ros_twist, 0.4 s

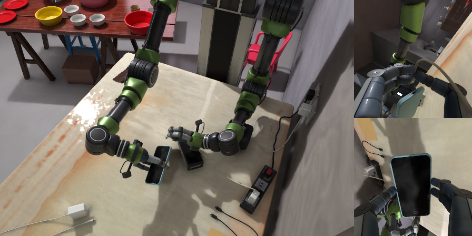R 652 -11 908, -27 50 -82, 2 -85 -53, 68, tips 0 -43 145, 12 43 146, -12 43 147. L 519 -28 938, 30 -92 26, -23 -34 -91, 0, tips 0 10 129, 12 -3 131, -12 -10 131. Base. Camera 1028 233 1752, -57 -25 -78, -41 91 1

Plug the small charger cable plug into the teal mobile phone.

right_twist: {linear: {x: 0.000, y: 0.000, z: 0.000}, angular: {x: 0.00, y: 0.00, z: 0.00}}
right_gripper: {position: 0.054}
right_thumb: {thumb_x: 0.000, thumb_y: 0.000, thumb_z: 0.000}
right_index: {index_x: 0.000, index_y: 0.000, index_z: 0.000}
right_middle: {middle_x: 0.000, middle_y: 0.000, middle_z: 0.000}
left_twist: {linear: {x: 0.000, y: 0.000, z: 0.000}, angular: {x: 0.00, y: 0.00, z: 0.00}}
left_gripper: {position: 0.000}
left_thumb: {thumb_x: 0.000, thumb_y: 0.000, thumb_z: 0.000}
left_index: {index_x: 0.000, index_y: 0.000, index_z: 0.000}
left_middle: {middle_x: 0.000, middle_y: 0.000, middle_z: 0.000}
cmd_vel: {linear: {x: 0.000, y: 0.000}, angular: {z: 0.000}}
